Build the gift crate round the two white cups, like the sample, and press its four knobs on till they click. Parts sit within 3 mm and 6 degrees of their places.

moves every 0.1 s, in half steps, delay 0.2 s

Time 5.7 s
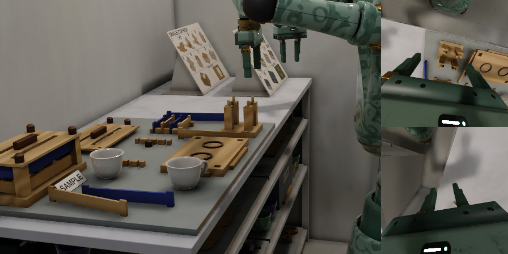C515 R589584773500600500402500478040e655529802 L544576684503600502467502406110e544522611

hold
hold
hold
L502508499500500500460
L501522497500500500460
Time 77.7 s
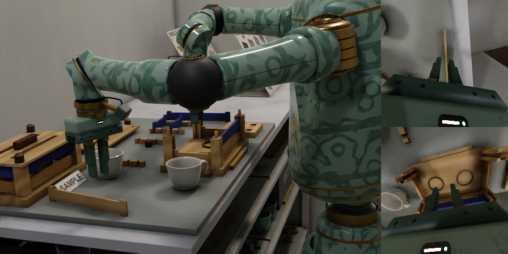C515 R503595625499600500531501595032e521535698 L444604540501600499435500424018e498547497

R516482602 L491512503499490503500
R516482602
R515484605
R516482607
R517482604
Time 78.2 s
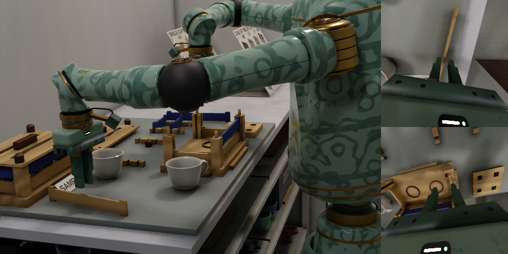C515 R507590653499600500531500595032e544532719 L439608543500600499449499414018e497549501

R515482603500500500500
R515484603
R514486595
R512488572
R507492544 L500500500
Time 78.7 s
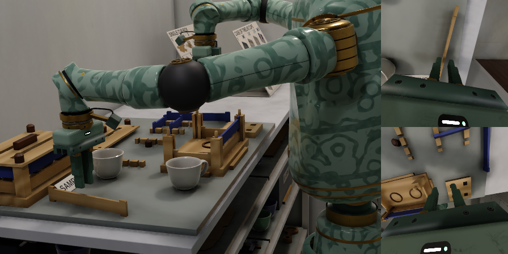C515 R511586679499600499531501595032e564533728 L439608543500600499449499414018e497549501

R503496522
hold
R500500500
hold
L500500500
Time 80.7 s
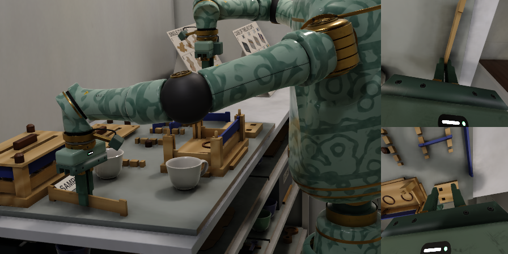C515 R513584690499600500531500595032e572534730 L438617543499600499449499414005e497554501

L526430538500518500500
L540436560499528498500
L550450576499536498500
L555462585500540500500
L556468588502542499500
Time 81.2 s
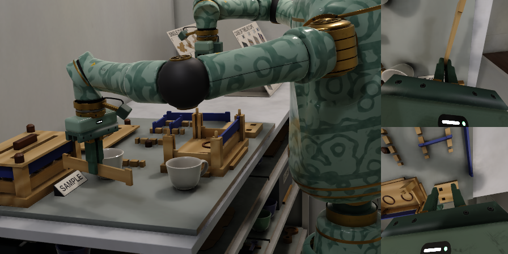C515 R513584690499600500531500595032e572534730 L447602556499600499432498427005e496546502

L559472592501542497500
L559472592500542500500
L559472592500544500500
L559472592502544499500
L559472590502542499500
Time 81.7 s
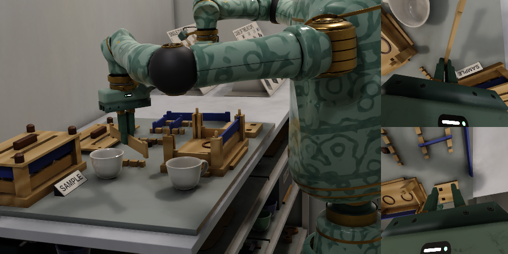C515 R513584690499600500531500595032e572534730 L462594581498600500408498460005e491542515

L559472590500542500500
L559472592500542500500
L559472590502542499500
L559472590502542499500
L558478588502542499500
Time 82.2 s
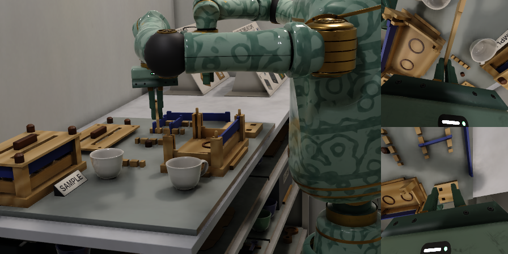C515 R513584690499600500531500595032e572534730 L479586607499600500400499500005e489538535

L552496582501538502500
L543516568501532502500
L527530541502520499500
L512532515502506499500e503536509
L503520501
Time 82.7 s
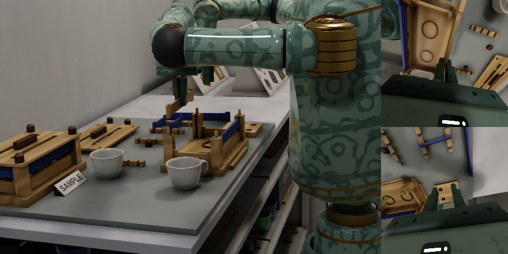C515 R513584690499600500531500595032e572534730 L491588626499600500405499532005e491540554

L501506497
hold
hold
L499504498
L499510498
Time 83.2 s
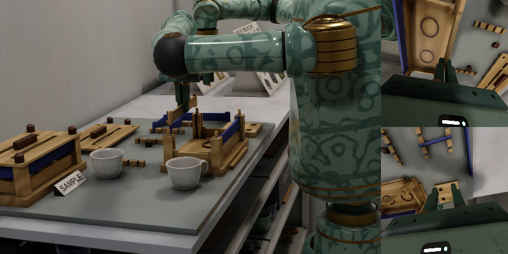C515 R513584690499600500531500595032e572534730 L491590626499600500405499532005e491543554

L501518497
L501528497
L499542498
L500546500
L502530499
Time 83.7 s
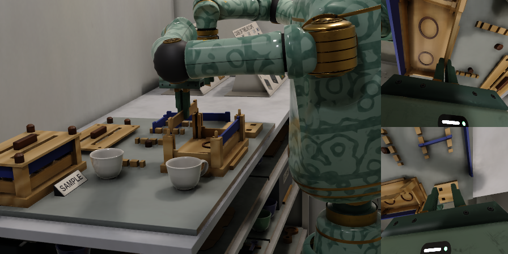C515 R513584690499600500531500595032e572534730 L491596626499600500405499532005e491546554

hold
hold
hold
L500522500
L500546500
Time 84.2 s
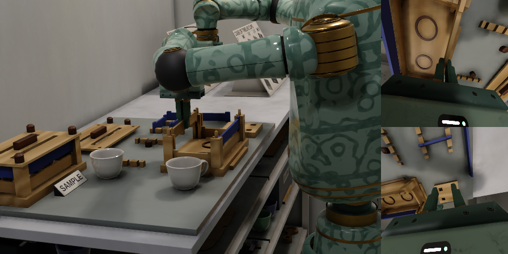C515 R513584690499600500531500595032e572534730 L491601626499600500405499532005e492551554

L501554502
L500550500
L502536499
L502518499
L500508500
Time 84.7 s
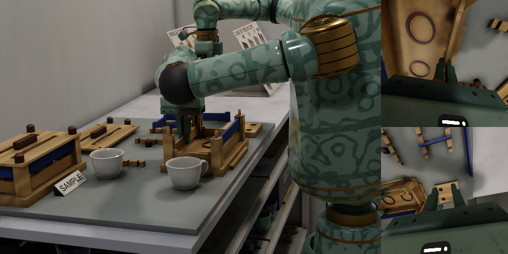C515 R513584690499600500531500595032e572534730 L491614626499600500405499532005e494559554

hold
L500502500501500497500
hold
hold
hold
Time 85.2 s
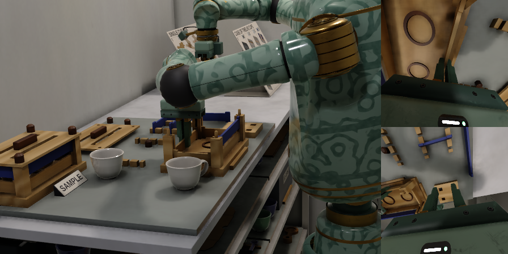C515 R513584690499600500531500595032e572534730 L491615626500600500405500532005e494559554

L502498499
L500492500504500499500
L500488500
L502494499
L502504499
L502510499
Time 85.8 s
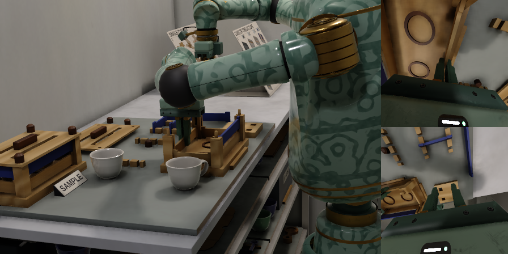C515 R513584690499600500531500595032e572534730 L491613626500600501405499532005e493559553

L500508500
L500506500
L500500500500500500500
hold
L500500500502500499500
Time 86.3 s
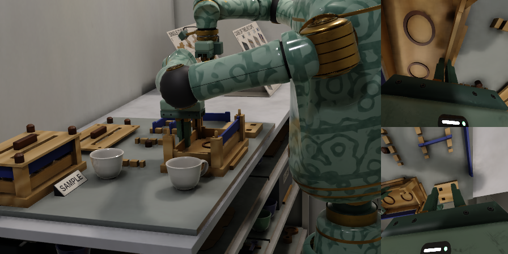C515 R513584690499600500531500595032e572534730 L491615626500600501405499532005e494560554

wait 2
L502500499
hold
L502494499504500499500
L502490499506500498500
L501490497
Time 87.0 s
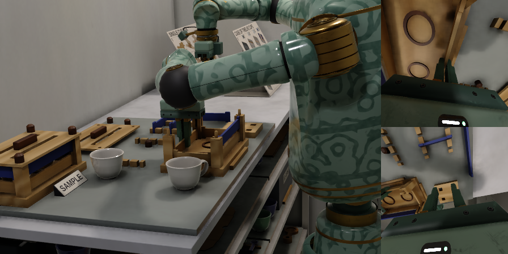C515 R513584690499600500531500595032e572534730 L491614626500600502405500532005e494560553

L502498499502502499500
L500506500
L500512500
hold
L502504499
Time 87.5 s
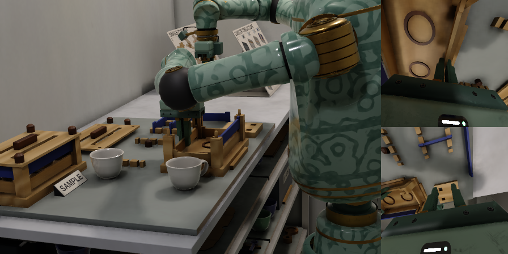C515 R513584690499600500531500595032e572534730 L491614626501600504406500533005e493560552

hold
hold
L500498500
hold
L502500499500500500500
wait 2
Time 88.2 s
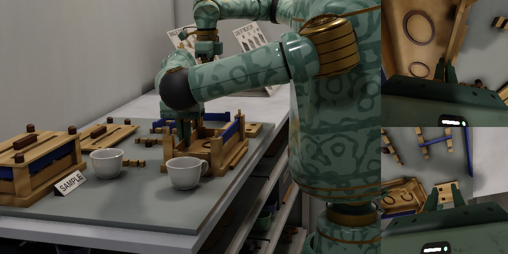C515 R513584690499600500531500595032e572534730 L491615626501600504406500533005e494561552

hold
R497494510500500500497 L500498500502500499513
R494494525500498500500 L500496500
R485518550500496500496 L501484497
R480546570500494500493 L501464497
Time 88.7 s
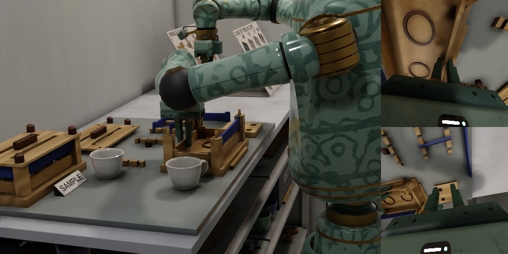C515 R512584692499600500531500595029e573534730 L491614626501600504406499533018e493561552

R478562582501494502500 L497440492
R476566583503494501496 L496424482499500498504
R477566580503494501500 L494424458
R479564569503494501500 L487436432498500501503
R488554544 L482452413
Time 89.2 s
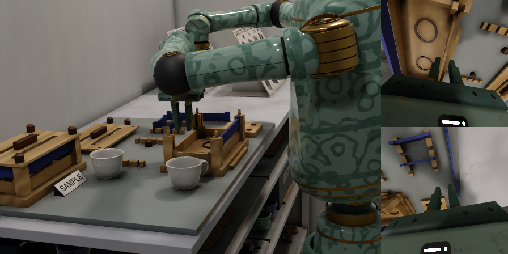C515 R506598711500600500526500597018e575537731 L491600623501600504406500533022e491552550

R496540518 L480466401497500499504
R499520504 L480474395e503488404
R500506500 L480478393497500499503e509492399
L480480393e516490401
L478478393e522488405
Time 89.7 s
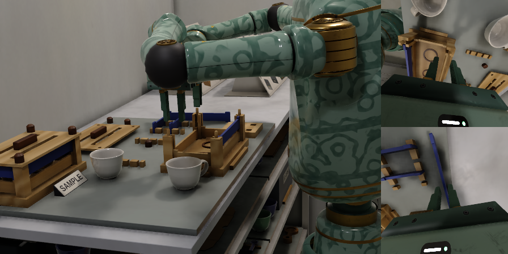C515 R504609720499600501524500597018e574540731 L485589595501600504405500532032e490543522

L479478391496500501500e529488407
L479480391
L479480391
L480480393
L478480393
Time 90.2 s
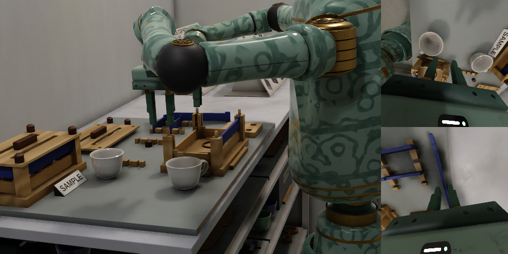C515 R503609719499600501524500597018e574540731 L480583569500600503405500532032e496541501

L478480393496500501500
L478480393
L480482395
L482498405497500499500
L484516419
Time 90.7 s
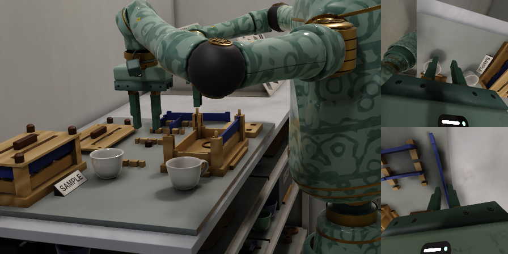C515 R504609719499600501524500597018e574540731 L473577536500600502405500532032e513539477

L490528446
L496532476498500501500
L500520494
hold
hold
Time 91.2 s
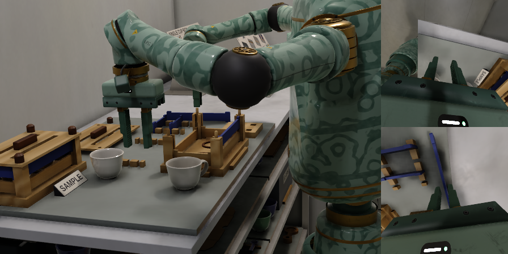C515 R503609719499600501524499597018e574540731 L471583524501600501405501533032e519542472

R502510499
R501524497497500499500
R501536497
R500540500
R503536501
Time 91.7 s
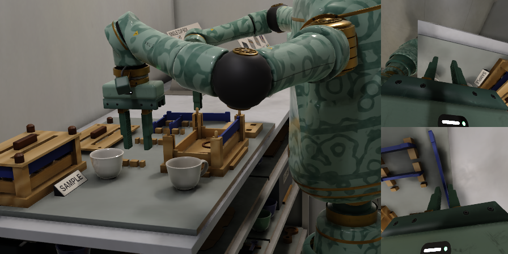C515 R503614719500600500524500597018e573542731 L471583524501600501405500533032e519542472

R502528499
R500514500
R500504500501500502482
hold
hold
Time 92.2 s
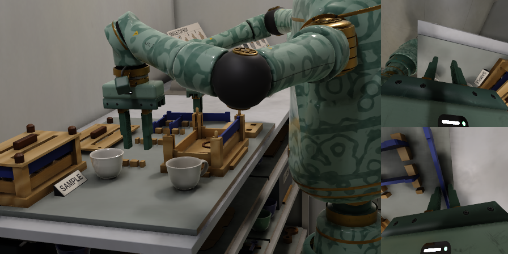C515 R503620719499600500524500597007e572543730 L471583524501600501405500533032e519542472

hold
R502496499
R502482499
R499464496500498500500
R497444480499490498500e503480501
R496430459499480498500e496476499
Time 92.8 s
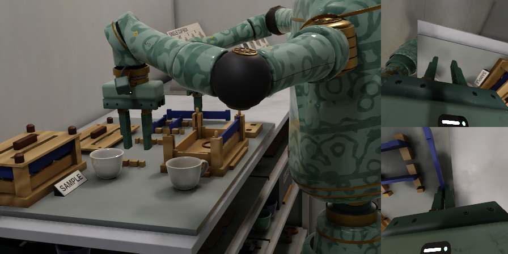C515 R504616719499600500523500597005e572542731 L471583524501600501405500533032e519542472

R494436434500470500500e482480496
R490448417500462500500
R489460407499456498500
R489468400499454498500
R489470396498454501500
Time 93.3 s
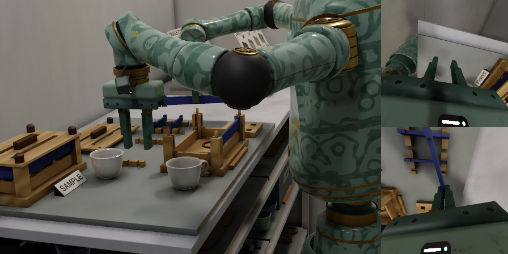C515 R502602703499600500498500600005e569538730 L471583524501600501405500533032e519542472

R491472395498452501500
R489472396498452501500
R489472396498454501500e433474466
R489472396499454498500
R489472396500452500500
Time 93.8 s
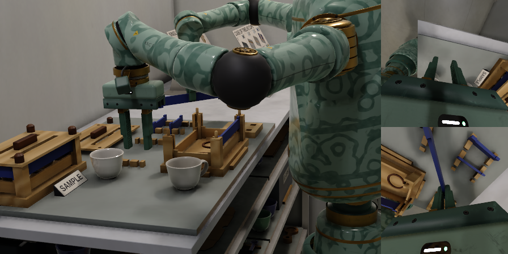C515 R499594675499600500454500589005e553533724 L471583524501600500405500533032e519542472

R489472396498452501500
R490470398498452501500
R491472400498454501500
R490478398497454499500
R491498408498458501500
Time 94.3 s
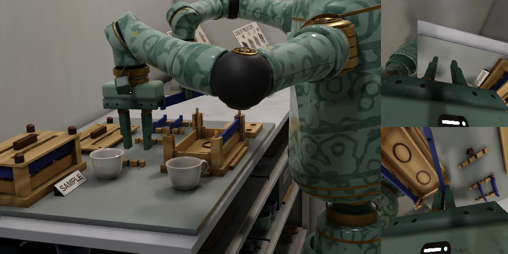C515 R495585643500600500417500555005e530525706 L471583524501600500405500533032e519542472

R493518426498466501500
R496530457498480501500
R497532486
R499520498
R500506500500500500500
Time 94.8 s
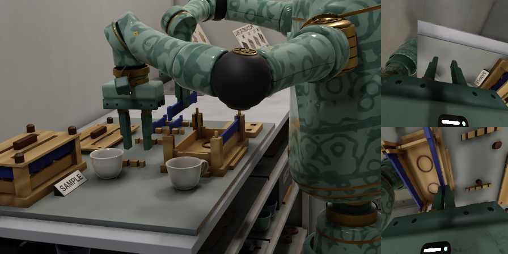C515 R494590627501600499405501532005e520527694 L471583524501600501405500533032e519542472

hold
hold
R501504504
R502508506
R501514504
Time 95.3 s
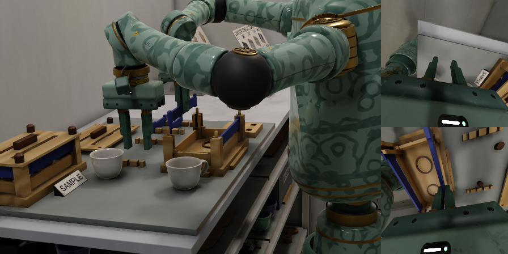C515 R493591627501600499405501532005e520527693 L471583524501600501405500533032e519542472

R503520501
R502534499
R500548500
R500554500
R502550499
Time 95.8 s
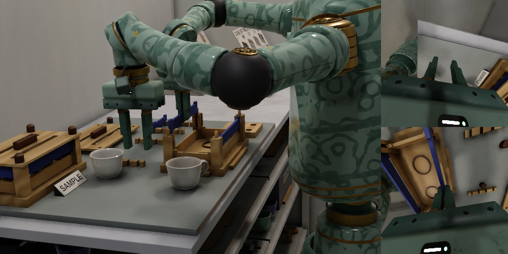C515 R494599627501600499405501532005e519532694 L471583524501600501405500533032e519542472

R502530499
hold
hold
hold
R500500500
hold
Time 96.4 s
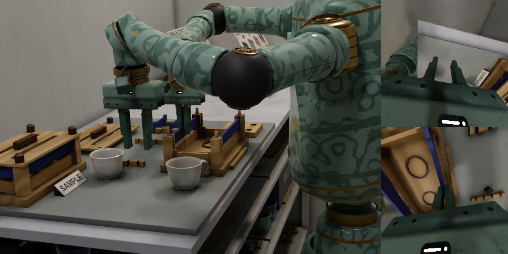C515 R494606627501600499405501532005e519536693 L471583524501600501405500533032e519542472

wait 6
R500500500500500500513
hold
hold
hold
hold
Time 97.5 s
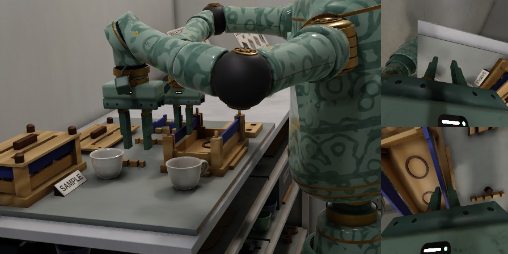C515 R494606627501600499405501532018e519536693 L471583524501600501405500533032e519542472

R502490499
R503476501
R500456506
R498438513
R490446537
R481472568
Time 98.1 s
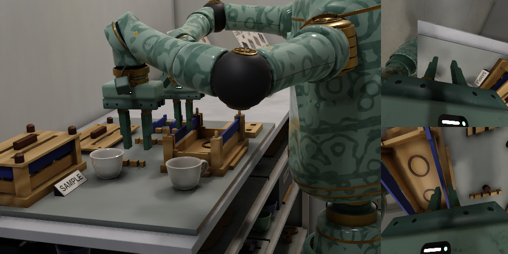C515 R493599628501600499405501532018e520531695 L471583524501600501405500533032e519542472

R476494589500500500500
R474508596
R474514596
R474514596
R475514598
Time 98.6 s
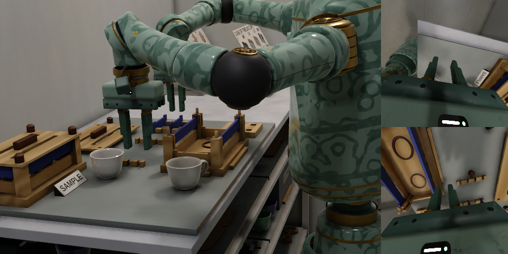C515 R488595646500600499405501532018e528529705 L471583524501600501405500533032e519542472

R474516596
R474516596
R474514596503500501500
R474514596
R474516596
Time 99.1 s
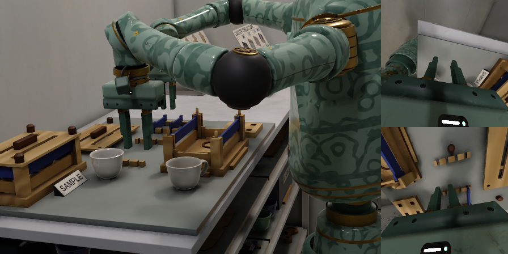C515 R480600675501600499405501532018e539532716 L471583524501600501405500533032e519542472

R475518591
R478522584
R486526562
R493530528
R498522505
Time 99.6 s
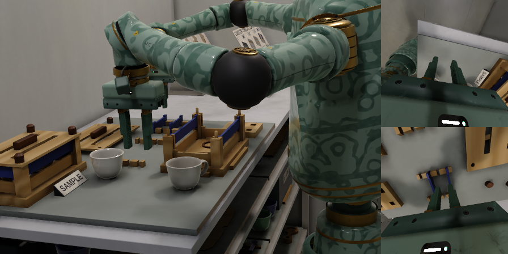C515 R474604699500600499405501532018e541534718 L471583524501600501405500533032e519542472

R500508500
hold
hold
hold
hold
hold
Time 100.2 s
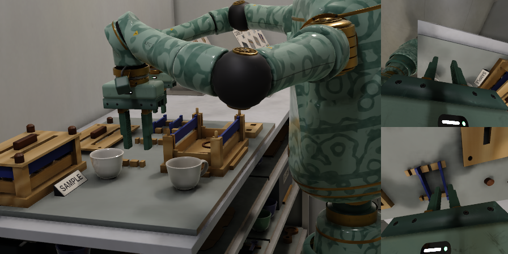C515 R473609703500600500405500532018e541537717 L471583524501600501405500533032e519542472

R501498497
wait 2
R502500499
R502510499
R500522500
R500534500
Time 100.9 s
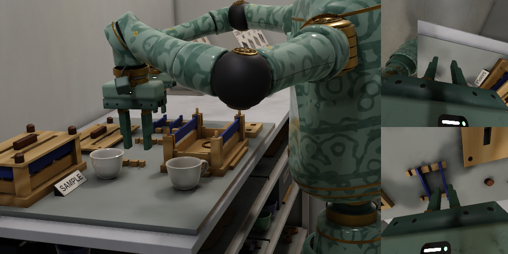C515 R473610702500600500405500532018e541537717 L471583524501600501405500533032e519542472

R500542500
R502536499
R502526499
R502514499
R500502500500500500482
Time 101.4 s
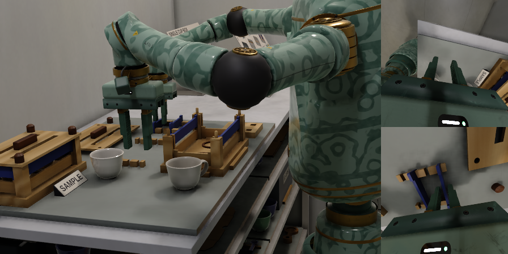C515 R473619702500600499405500532018e540541717 L471583524501600501405500533032e519542472

hold
hold
hold
R500496500
R500482500
R505464496501502502500
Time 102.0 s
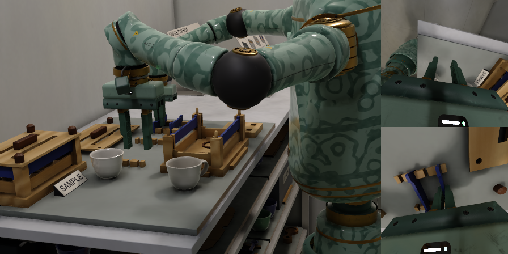C515 R472620702500600499405501532005e539542716 L471583524501600501405500533032e519542472

R521448480501518502500
R538438457499536498500
R551442440499550498500
R562452428499560498500
R566456422499566498500
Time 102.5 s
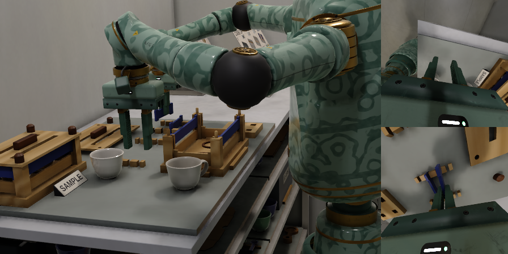C515 R480606694499600500416499554005e545536720 L471583524501600501405500533032e519542472

R568456421500566500500
R567456419498568501500
R569456419497568499500e504482501
R569456419499566498500e494482496
R567456419499566498500
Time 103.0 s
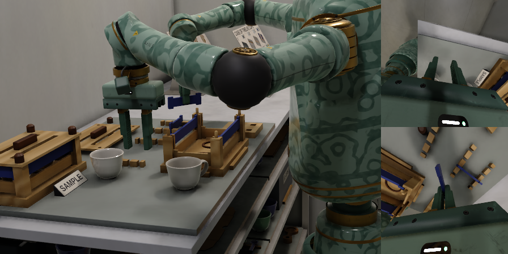C515 R496595675498600500458499591005e550533722 L471583524501600501405500533032e519542472

R567458419499566498500
R566462422499566498500
R555486434499556498500
R542514450497540499500
R524530472497522499500
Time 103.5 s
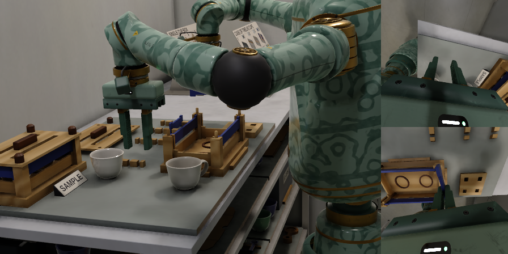C515 R514584654499600501518499598005e545530719 L471583524501600501405500533032e519542472

R510532492
R502522499
hold
hold
hold
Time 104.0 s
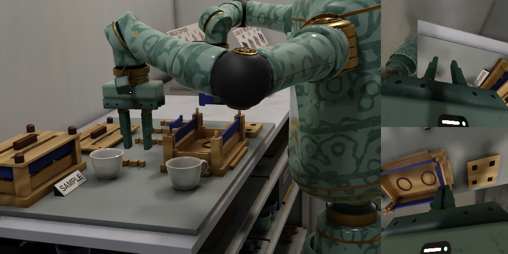C515 R518591649500600500532500595005e541534717 L471583524501600501405500533032e519542472

R500504500
R499508498
R499514498
R500520500
R501534502501500502500
R503548501
